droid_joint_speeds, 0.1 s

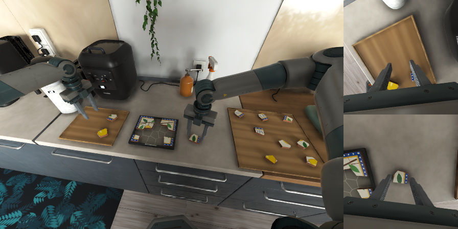R joints 97 38 -112 121 -94 72 -66, 505 -165 42, 0 0 -100, -52 -86 0, 60. L joints 86 48 -89 82 87 -87 94, 683 372 72, 0 0 -100, 86 -51 0, 56. Torso joints 760. Base. Head -6 46. Camera 137 -8 586, 69 -7 -72, -10 -99 0

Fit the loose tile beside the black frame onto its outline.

[-0.11, -0.01, -0.04, -0.03, -0.12, -0.05, 0.02, 0.53, 0.00, 0.00, 0.00, 0.00, 0.00, 0.00, 0.00, 0.56, 0.001, 0.000, 0.000, 0.00, 0.00, 0.00]
